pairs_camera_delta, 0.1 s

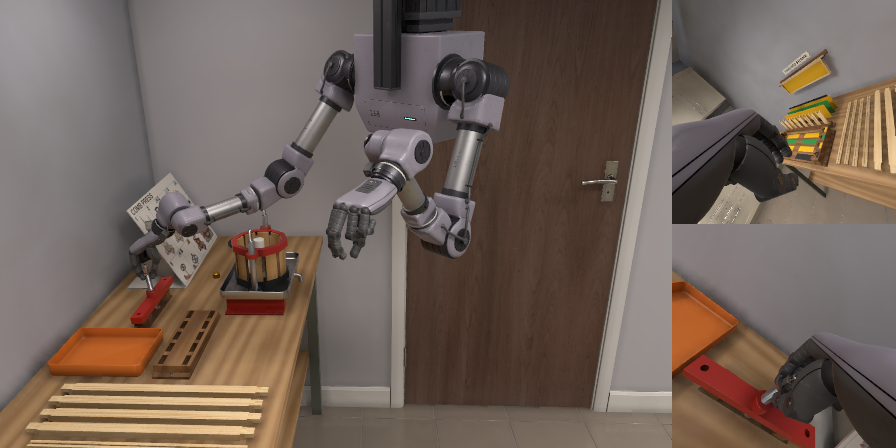R -537 145 1601, 4 93 36, -100 1 8, 5, tips 15 35 123, 21 58 125, 5 51 123, -12 42 57, -27 39 52. L 20 48 1007, -15 98 12, 73 3 68, 22, tips 15 -28 124, 22 -66 126, 5 -65 125, -11 -40 66, -27 -37 60. Base. Camera 815, -3 -93 -36

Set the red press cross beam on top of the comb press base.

R: position x=-2 y=-37 z=-11 rotation rx=+0.0 ry=-0.1 rz=+0.1 grip=-5 thumb thumb_x=+3 thumb_y=+27 thumb_z=-11 index index_x=-2 index_y=-19 index_z=-8 middle middle_x=+0 middle_y=-9 middle_z=-4 ring ring_x=+0 ring_y=+1 ring_z=-1 little little_x=+0 little_y=+1 little_z=-1 | L: position x=-1 y=+0 z=+0 rotation rx=+0.0 ry=+0.0 rz=+0.1 grip=-1 thumb thumb_x=+0 thumb_y=+0 thumb_z=+0 index index_x=+0 index_y=-1 index_z=+0 middle middle_x=+0 middle_y=+0 middle_z=+0 ring ring_x=+0 ring_y=+0 ring_z=+0 little little_x=+0 little_y=+0 little_z=+0 | base forward=+0 left=+0 turn_left=+0.0
